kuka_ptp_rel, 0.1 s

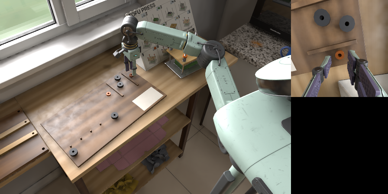R joints 21 105 -82 76 -78 101 -40, 783 182 50, 0 0 -100, 99 12 0, 35. Torso joints 586. Base. Camera -40 484 864, 59 -27 -76, -41 -91 1

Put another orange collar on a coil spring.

PTP_REL {A1 0.01, A2 -0.45, A3 -0.33, A4 0.43, A5 -0.31, A6 -0.50, A7 0.27}
